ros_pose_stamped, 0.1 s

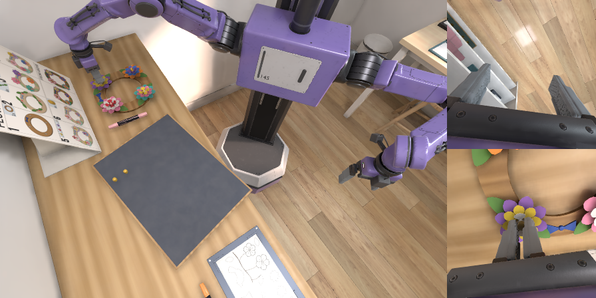R 263 -715 46, 0 -1 -100, 65 76 -1, 12. L 401 330 88, 0 0 -100, -11 99 0, 94. Base. Camera 782 -47 739, -47 -10 -88, -30 95 6
right_pose: {position: {x: 0.2634, y: -0.7154, z: 0.0460}, orientation: {x: 0.345, y: 0.939, z: -0.004, w: 0.002}}
right_gripper: {position: 0.0118}
left_pose: {position: {x: 0.4011, y: 0.3299, z: 0.0883}, orientation: {x: 0.054, y: -0.999, z: -0.001, w: 0.002}}
left_gripper: {position: 0.0940}
base: {forward: 0.0000, left: 0.0000, turn_left: 0.000}

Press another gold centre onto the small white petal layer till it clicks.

right_pose: {position: {x: 0.2635, y: -0.7156, z: 0.0478}, orientation: {x: 0.346, y: 0.938, z: 0.000, w: -0.001}}
right_gripper: {position: 0.0000}
left_pose: {position: {x: 0.4022, y: 0.3278, z: 0.0892}, orientation: {x: 0.054, y: -0.999, z: -0.003, w: 0.002}}
base: {forward: 0.0001, left: 0.0000, turn_left: 0.000}
